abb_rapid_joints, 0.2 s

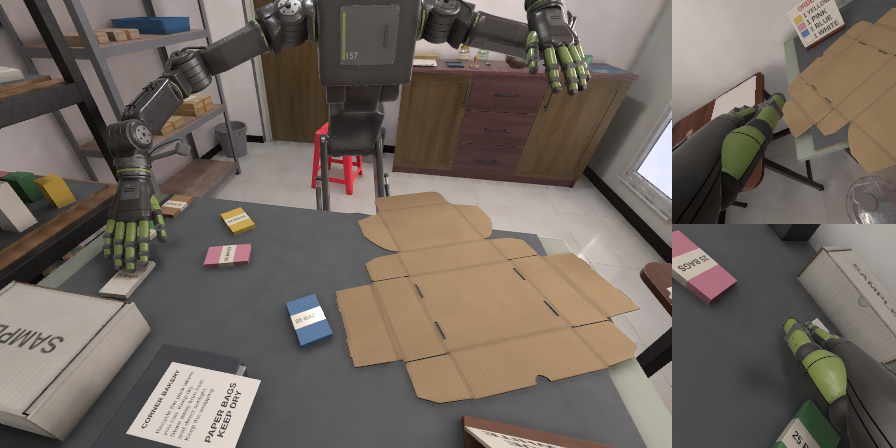R joints 47 62 -55 59 89 -41 -21, 553 -524 12, 2 0 -100, 99 11 1, 31, tips 55 104 74, 27 145 95, 5 154 102, -18 145 97, -40 123 85. L joints 59 65 -31 126 67 -98 45, 433 291 278, 0 0 -100, -100 0 0, 28, tips 56 -104 74, 26 -141 101, 4 -153 102, -18 -145 97, -40 -122 87. Torso joints 379. Base. Camera 1080 -167 437, -79 6 -61, 8 100 -1
T_ROB_R: MoveAbsJ [47.2,62.4,-54.7,59.3,88.6,-40.8,-20.5], vmax, fine, tool0;
T_ROB_R: g_MoveTo 30.5;
T_ROB_R: Set_thumb [55.2,103.8,74.1];
T_ROB_R: Set_index [26.8,145.1,95.3];
T_ROB_R: Set_middle [4.5,153.5,101.7];
T_ROB_R: Set_ring [-17.5,145.2,97.2];
T_ROB_R: Set_little [-39.8,122.6,84.8];
T_ROB_L: MoveAbsJ [58.6,64.6,-30.8,125.6,66.8,-98.1,45.5], vmax, fine, tool0;
T_ROB_L: g_MoveTo 28.3;
T_ROB_L: Set_thumb [55.7,-103.6,74.3];
T_ROB_L: Set_index [26.1,-140.6,100.6];
T_ROB_L: Set_middle [3.8,-153.2,101.7];
T_ROB_L: Set_ring [-17.7,-145.1,97.3];
T_ROB_L: Set_little [-39.6,-121.8,86.9];
Set_torso [379.2];
Set_base [0.0,0.0,0.0];

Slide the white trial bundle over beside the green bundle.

T_ROB_R: MoveAbsJ [46.8,61.8,-54.6,58.6,88.7,-40.4,-21.0], vmax, fine, tool0;
T_ROB_R: g_MoveTo 30.3;
T_ROB_R: Set_thumb [55.2,103.7,74.2];
T_ROB_R: Set_index [26.8,145.3,95.3];
T_ROB_R: Set_middle [4.8,152.9,102.3];
T_ROB_R: Set_ring [-17.4,144.5,97.6];
T_ROB_R: Set_little [-39.8,123.5,84.3];
T_ROB_L: g_MoveTo 28.0;
T_ROB_L: Set_thumb [56.2,-104.0,74.5];
T_ROB_L: Set_index [27.1,-142.6,97.9];
T_ROB_L: Set_middle [3.9,-153.4,101.5];
T_ROB_L: Set_ring [-17.8,-144.5,98.1];
T_ROB_L: Set_little [-39.8,-123.1,84.7];
